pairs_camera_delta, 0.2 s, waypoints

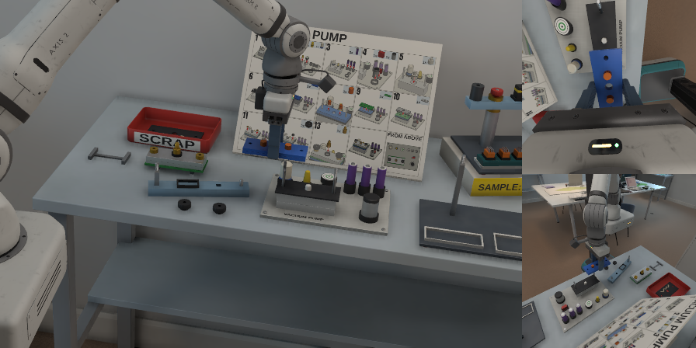R 28 -54 1681, -7 88 47, -16 45 -88, 48. Base. Camera 863, 7 -88 -46

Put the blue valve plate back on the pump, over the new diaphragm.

position x=+47 y=+6 z=-2 rotation rx=+0.1 ry=+0.2 rz=-0.3 grip=-10
